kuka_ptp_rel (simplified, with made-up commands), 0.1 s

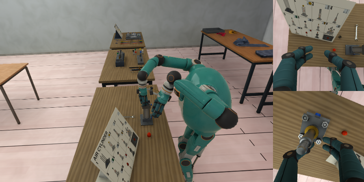R joints 114 16 -81 69 -74 87 134, 434 122 185, 1 -1 -100, -53 85 -1, 21, tips 0 -20 145, 12 19 147, -12 18 146. L joints 130 120 -89 127 -78 93 -47, 332 422 336, 42 8 -91, 16 -99 -2, 30, tips 0 24 146, 12 -23 147, -12 -23 147. Torso joints 482. Base. Camera 286 1203 940, 15 -85 -51, -99 -15 -3

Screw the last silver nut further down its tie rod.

R: PTP_REL {A1 0.03, A2 -0.06, A3 -0.01, A4 0.08, A5 0.01, A6 -0.04, A7 0.14}
R: GRIP(21.8)
L: GRIP(30.0)
